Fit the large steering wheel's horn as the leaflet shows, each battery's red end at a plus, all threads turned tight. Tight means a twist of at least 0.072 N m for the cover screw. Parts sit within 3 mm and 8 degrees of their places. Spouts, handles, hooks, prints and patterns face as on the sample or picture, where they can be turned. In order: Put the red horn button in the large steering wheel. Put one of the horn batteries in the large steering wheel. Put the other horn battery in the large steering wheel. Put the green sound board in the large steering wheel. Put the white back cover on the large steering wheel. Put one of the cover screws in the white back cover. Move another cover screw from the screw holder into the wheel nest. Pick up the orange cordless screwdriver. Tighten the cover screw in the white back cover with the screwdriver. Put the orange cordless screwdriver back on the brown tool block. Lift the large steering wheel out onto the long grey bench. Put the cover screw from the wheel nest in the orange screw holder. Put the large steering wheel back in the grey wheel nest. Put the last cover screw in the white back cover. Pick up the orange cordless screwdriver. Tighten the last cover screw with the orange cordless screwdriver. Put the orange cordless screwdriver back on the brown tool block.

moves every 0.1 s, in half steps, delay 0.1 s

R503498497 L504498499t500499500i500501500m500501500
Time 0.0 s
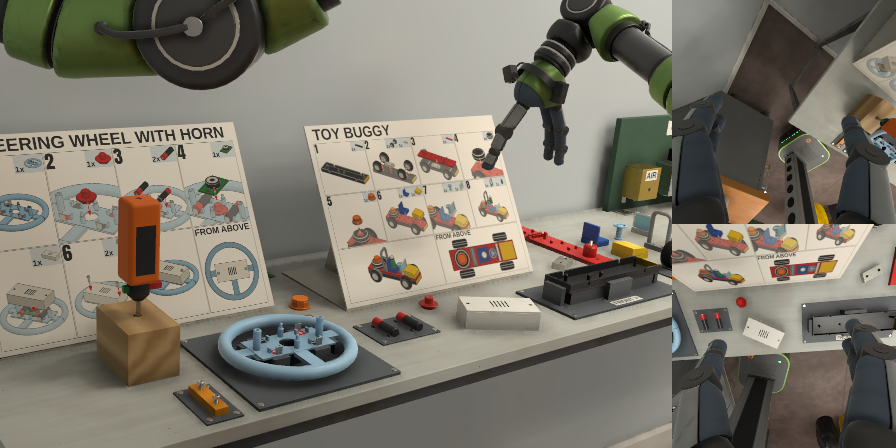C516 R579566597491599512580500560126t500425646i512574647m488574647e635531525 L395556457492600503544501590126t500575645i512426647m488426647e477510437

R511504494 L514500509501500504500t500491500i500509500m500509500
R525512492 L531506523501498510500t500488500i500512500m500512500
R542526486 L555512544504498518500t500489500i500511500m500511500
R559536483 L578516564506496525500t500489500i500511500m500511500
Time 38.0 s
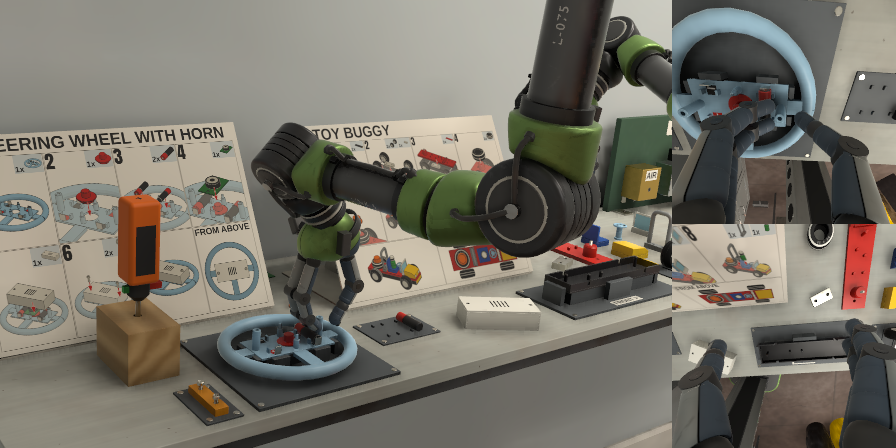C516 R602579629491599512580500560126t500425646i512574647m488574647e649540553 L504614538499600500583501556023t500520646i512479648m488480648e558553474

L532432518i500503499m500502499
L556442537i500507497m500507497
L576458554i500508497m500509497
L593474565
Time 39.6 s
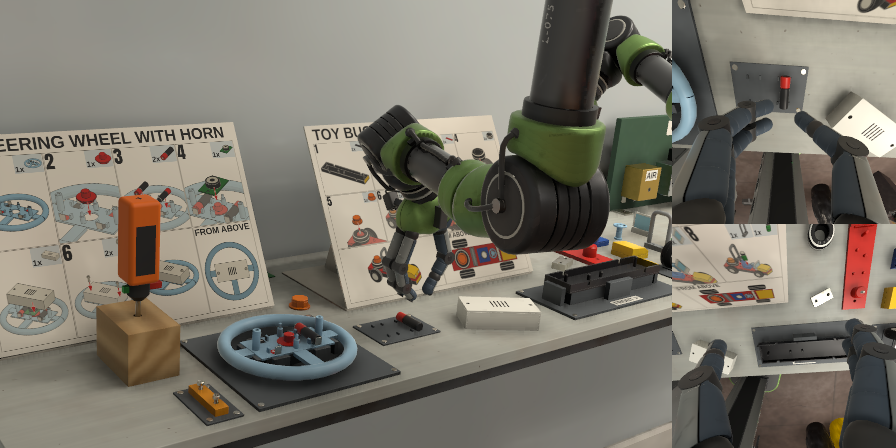C516 R601578629491599512580500560126t500425646i512574647m488574647e649540553 L539610563500600500583500556023t500520646i512480647m488480647e559553474

hold
hold
L500510497
L500522497
L501536496500502500500
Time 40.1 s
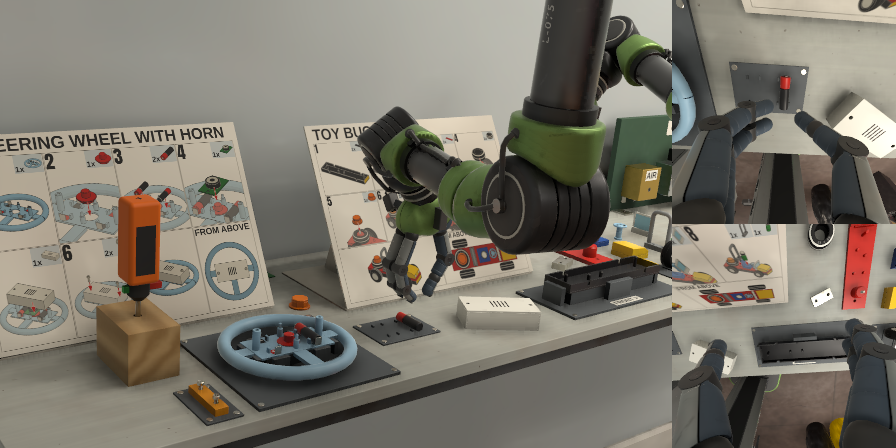C516 R601578629491599512580500560126t500425646i512574647m488574647e649540553 L539611563500600500583500556023t500520646i512480647m488480647e559553473

L500542497
L500542497
L500538497
L501532499
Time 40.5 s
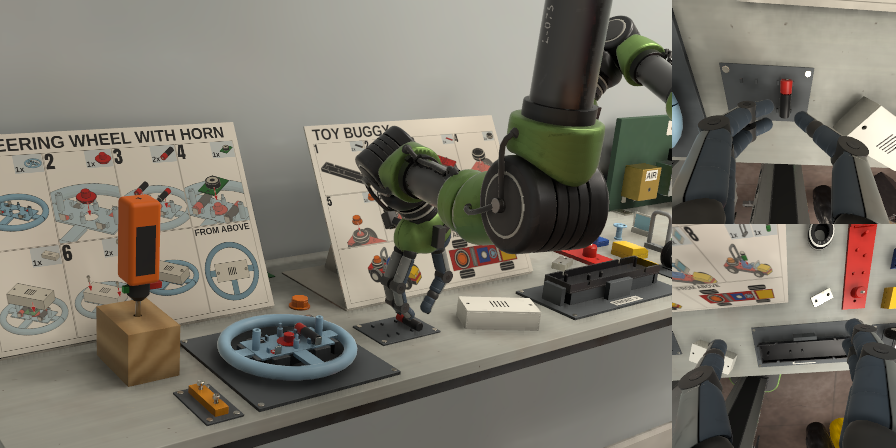C516 R601578629491599512580500560126t500425646i512574647m488574647e649540553 L539618562500600500583500555023t500520646i512480647m488480647e559553474

L501524499
L501514499
hold
hold
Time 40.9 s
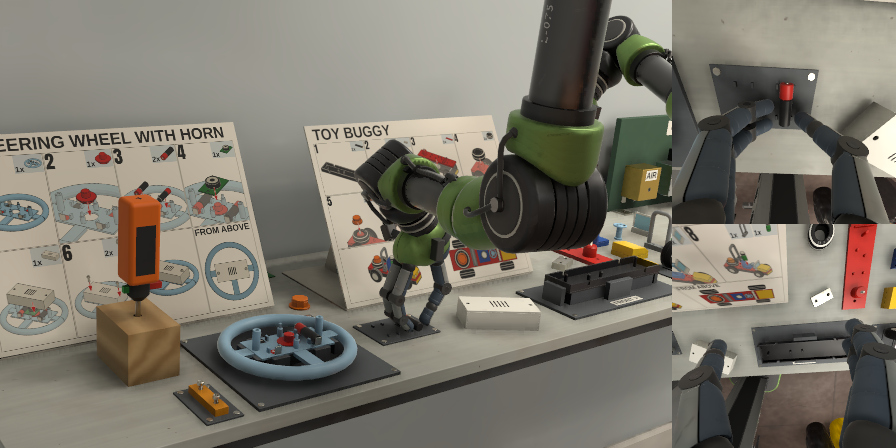C516 R601578629491599512580500560126t500425646i512574647m488574647e649540553 L539622562500600500583500555023t500520646i512480647m488480647e559553474

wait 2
L501504499
L501508499
L501512499
L499514499t500495500i500504500m500504500
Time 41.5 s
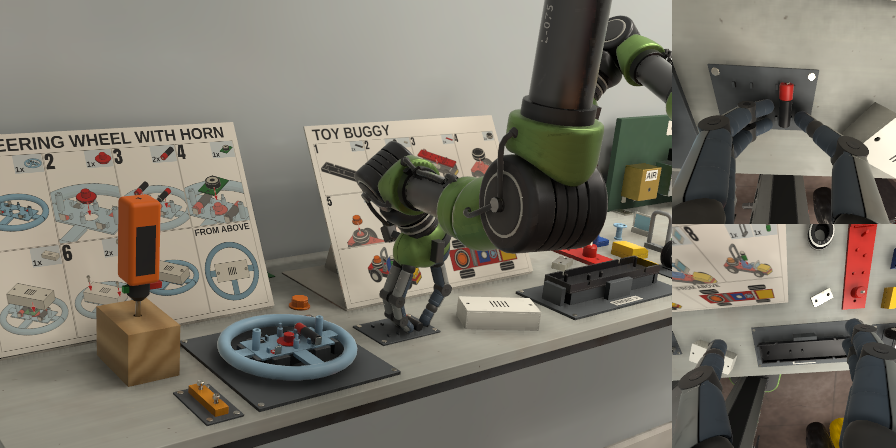C516 R601578629491599512580500560126t500425646i512574647m488574647e649540553 L539623562500600500583500555023t500520646i512480647m488480647e559553474

Li500505500m500505500
hold
L499512496t500495500i500505500m500505500
L499510496t500495500i500505500m500500501
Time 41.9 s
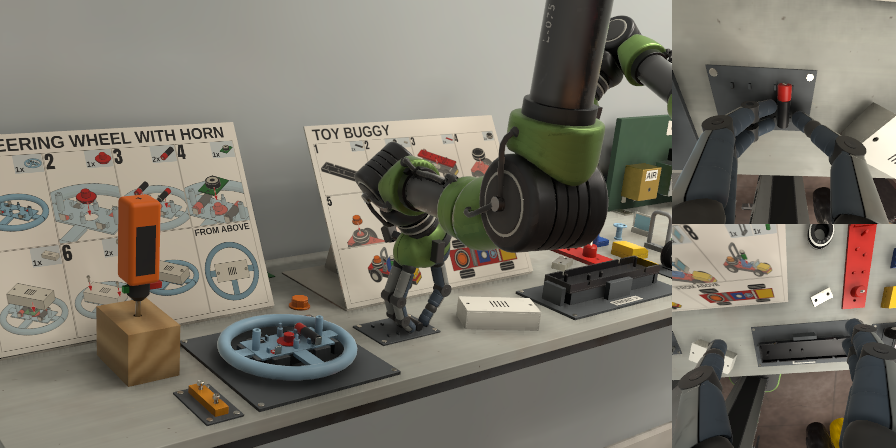C516 R602578629491599512580500560126t500425646i512574647m488574647e649540553 L539623562500600501583500555017t500518645i512484647m488483647e559553475

Lt500495500i500501500m500499500
Lt500498500i500499500m500499500
Lt500497499i500503499m500503499
Lt500496498i500505498m500506498
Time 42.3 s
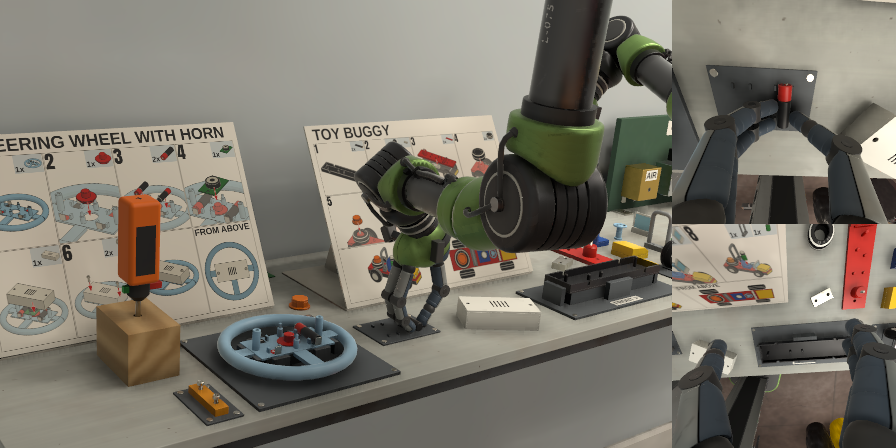C516 R601578629491599512580500560126t500425646i512574647m488574647e649540553 L539623563500600501583500555013t500514645i512485647m488483647e559553475

hold
Li500505499m500505499
Lm500503499
hold
hold
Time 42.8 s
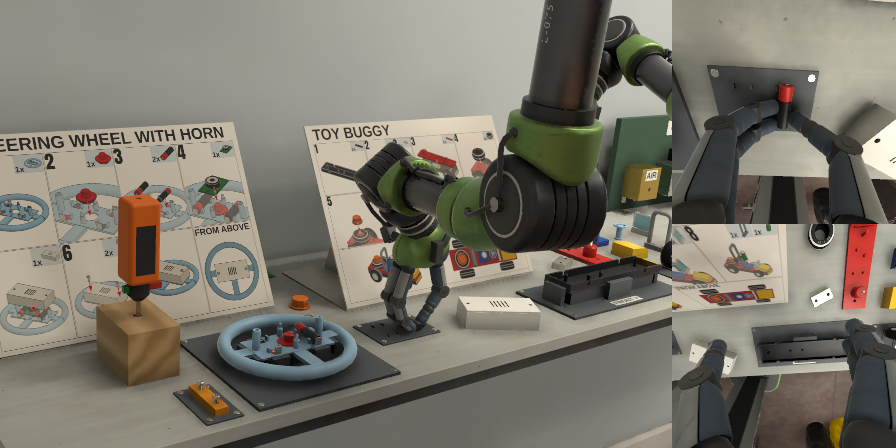C516 R601578629491599512580500560126t500425646i512574647m488574647e649540553 L538623562500600500583500555010t500513644i512486646m488486646e559553475

L500506497
L500502497
L500500497
L501494496
L503486497t500496499
L501474499t500495498i500505498m500503499
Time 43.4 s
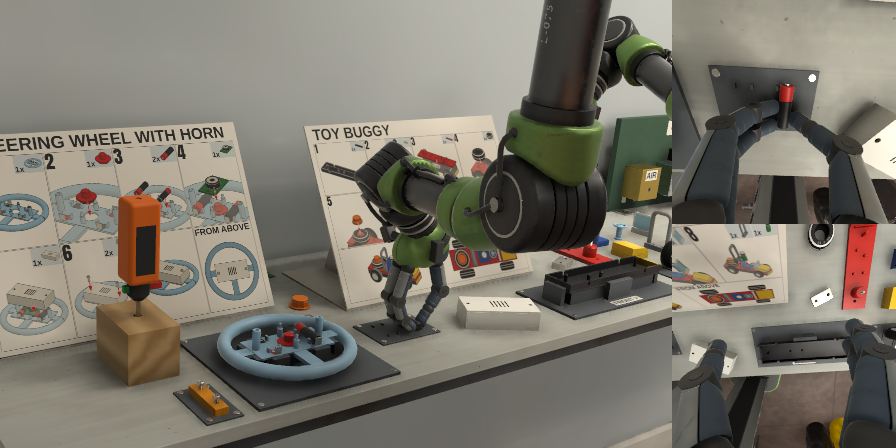C516 R601578629491599512580500560126t500425646i512574647m488574647e649540553 L538623562500600500583500555010t500514645i512486646m488486646e559553474

L500450500t500494498i500506498m500504499
L500430500m500505499
L499416501t500493498i500507498
L497416500504504501500t500492497i500507497m500506498
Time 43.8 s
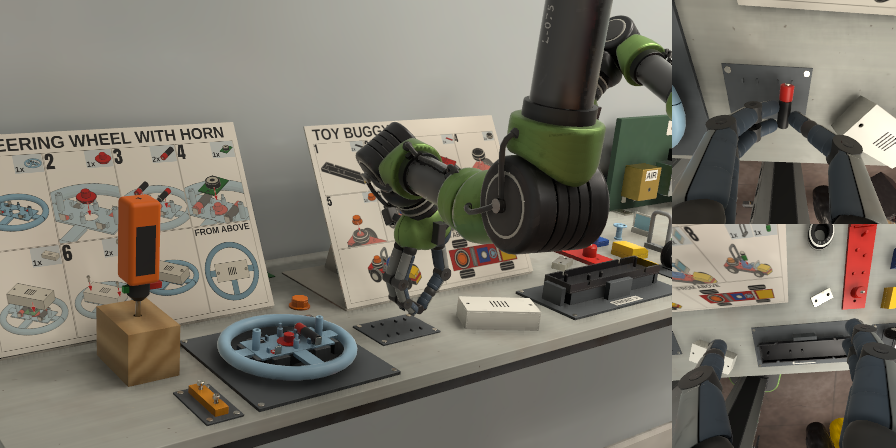C516 R601578629491599512580500560126t500425646i512574647m488574647e649540553 L538614562500600500583500555009t500513645i512487646m488486646e559553474

L494428500508510503500i500508497
L490446499516516504500m500506498
L484466496523524509500
L482480493528530511500
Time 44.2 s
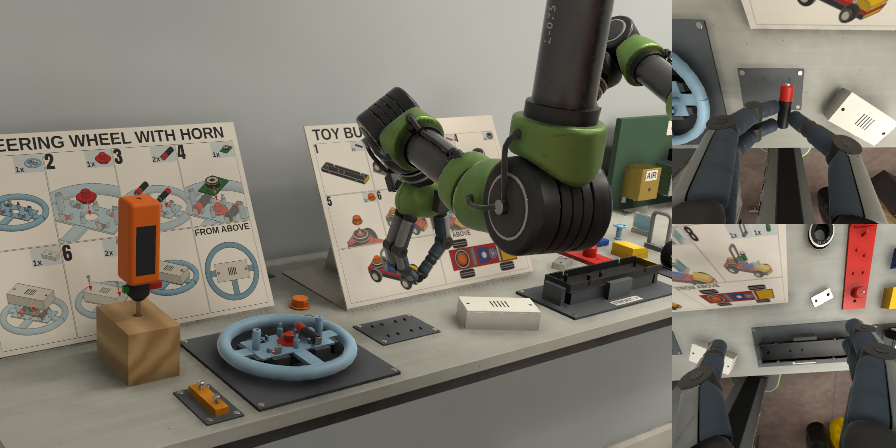C516 R601578629491599512580500560126t500425646i512574647m488574647e649540553 L537603563498600506586499550009t500513645i512487646m488487646e560553473

L480490491530532516500
L480494491530534516500
L482494493530534518500
L480496491530534521500
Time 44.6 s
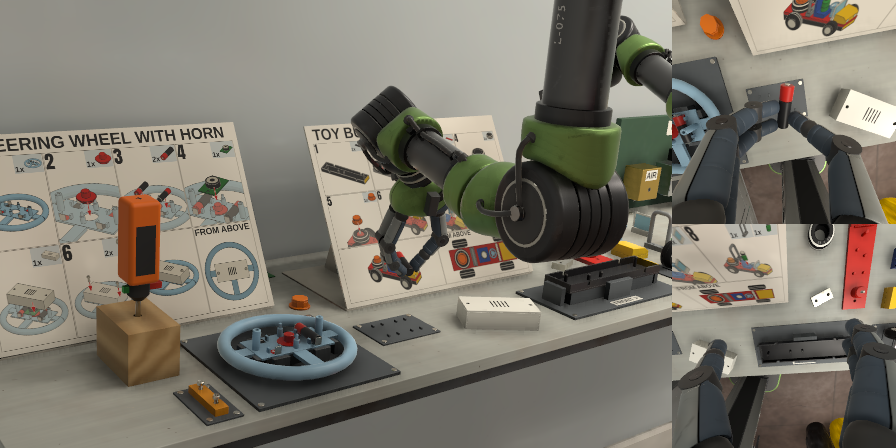C516 R601578629491599512580500560126t500425646i512574647m488574647e649540553 L534601562493597524594499533009t500513645i512487646m488487646e562553468

L480496491527532524500
L482496490527530527500
L483496491525530528500
L484496490525530528500
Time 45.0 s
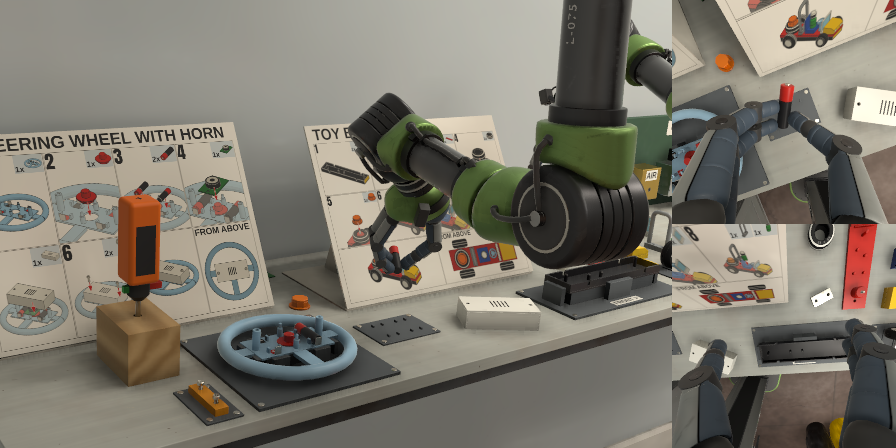C516 R601578629491599512580500560126t500425646i512574647m488574647e649540553 L530600562487591539598507517009t500513645i512487646m488487646e566552463

L483496491523530531500
L482496490520528531500
L480496489513530533500
L480494489506532534500
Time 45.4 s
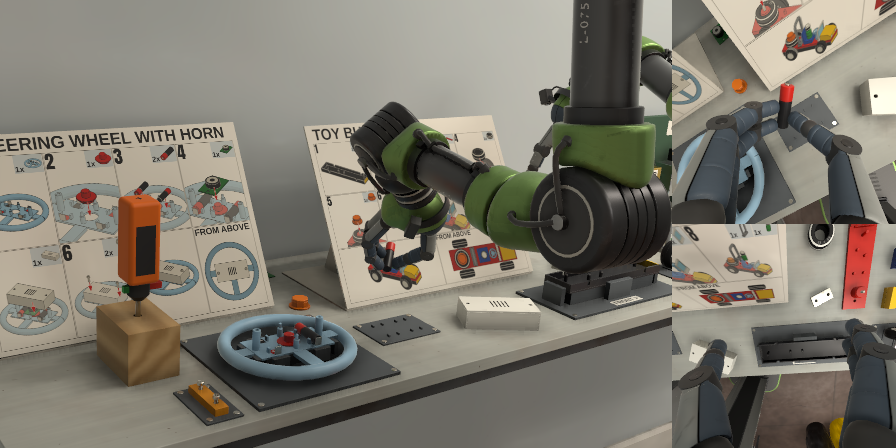C516 R601578629491599512580500560126t500425646i512574647m488574647e649540553 L527600561479581555597525500009t500513645i512487646m488487646e569551458

L479494490497532534500
L479494490493532533500
L477496489487534532500
L477496489486534531500
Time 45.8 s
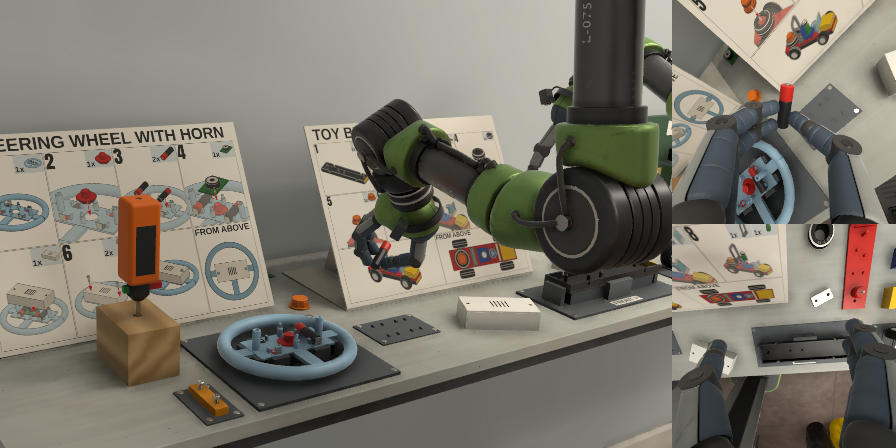C516 R601578629491599512580500560126t500425646i512574647m488574647e649540553 L523599559475577559589543482009t500513645i512487646m488487646e570551457

L479494487484534532500
L479494487484534532500
L480496486484534532500
L479496487484534532500
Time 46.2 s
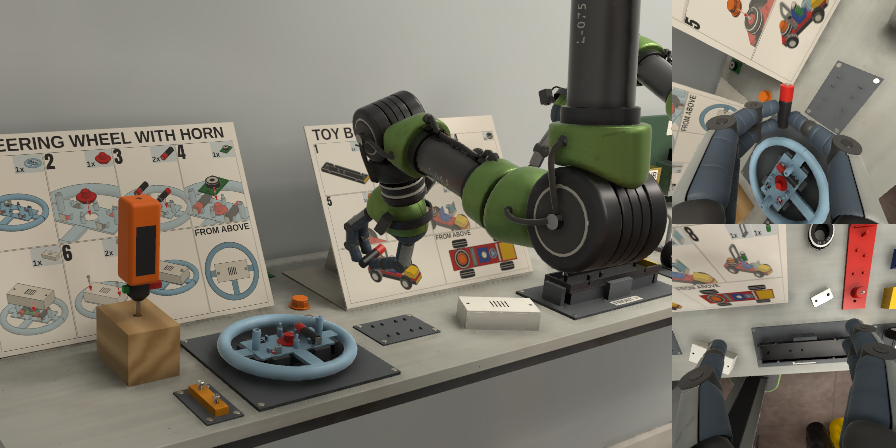C516 R601578629491599512580500560126t500425646i512574647m488574647e649540553 L519598557472577558573556461009t500513645i512487646m488487646e569551459

L479496487486534531500
L479496484483534531500
L479498484483532531500
L479500484483532531500
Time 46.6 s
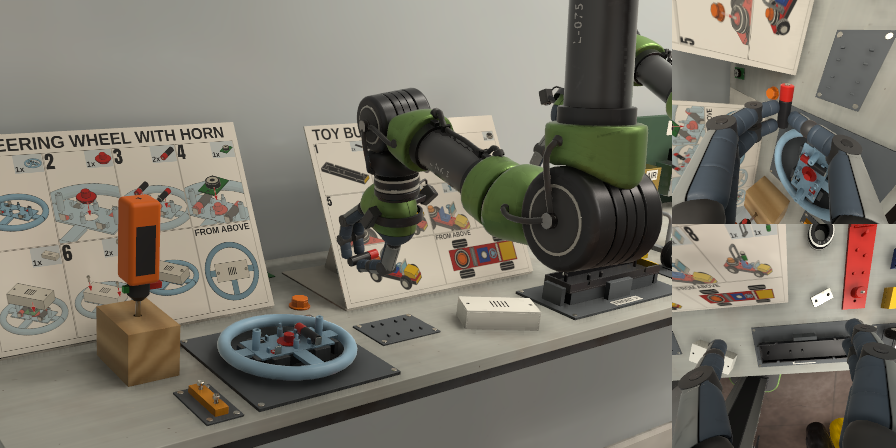C516 R601578629491599512580500560126t500425646i512574647m488574647e649540553 L515598555470577557553563443009t500513645i512487646m488487646e568552460

L479500484483534531500
L480500483482534530500
L480500483482534530500
L479500482482532530500
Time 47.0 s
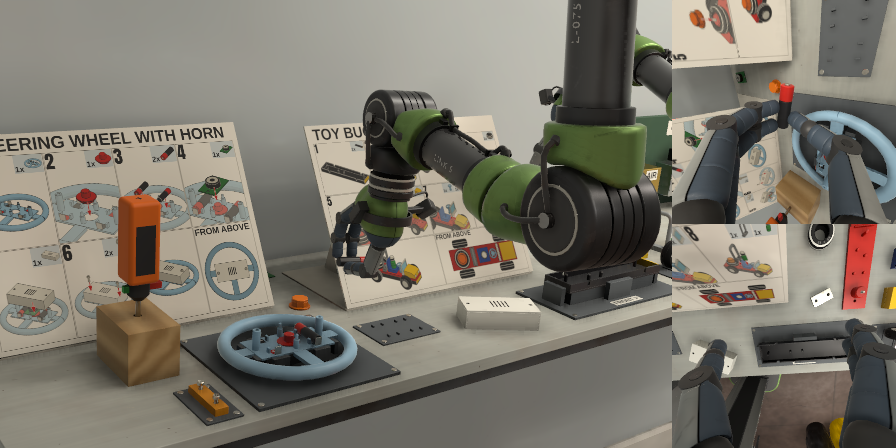C516 R601578629491599512580500560126t500425646i512574647m488574647e649540553 L512598553467577555528564428009t500513645i512487646m488487646e567552459

L477500480480532531500
L477500480480532531500
L477502480480534531500
L479502479480534531500
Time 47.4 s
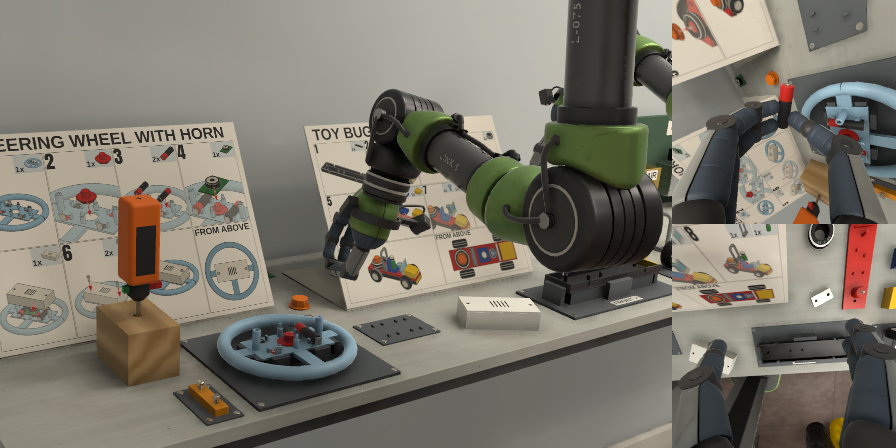C516 R601578629491599512580500560126t500425646i512574647m488574647e649540553 L508598550464577553503557418009t500513645i512487646m488487646e567551458

L477502477479534530500
L477500477479532530500
L476500479477532528500
L476498479476532524500
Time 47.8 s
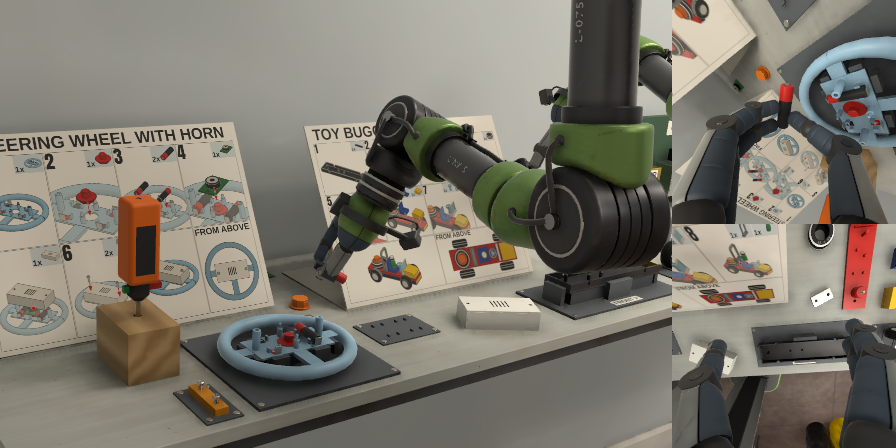C516 R601578629491599512580500560126t500425646i512574647m488574647e649540553 L504599546461577551477545414009t500513645i512487646m488487646e568551456

L475496477473530518500
L476496476467528513500
L476498479465528507500
L477500480462528501500
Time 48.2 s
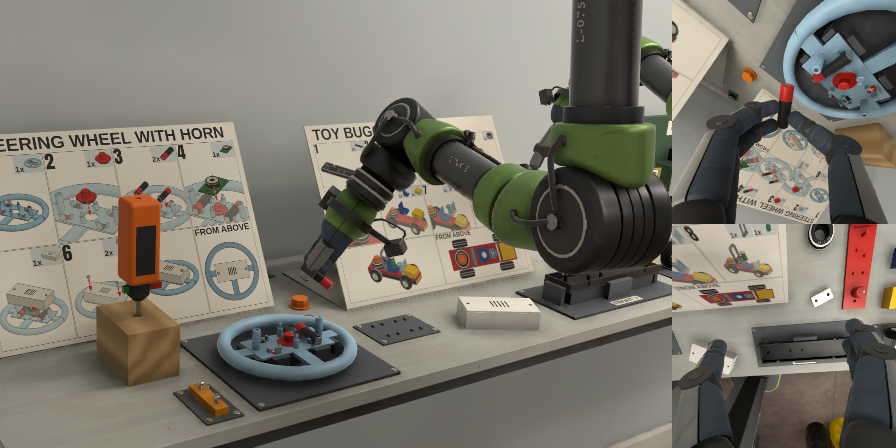C516 R601578629491599512580500560126t500425646i512574647m488574647e649540553 L499599542462581545457528414009t500513645i512487646m488487646e569551456

L477500480462528496500
L476502479462528493500
L475502477462530490500
L475504477463530489500
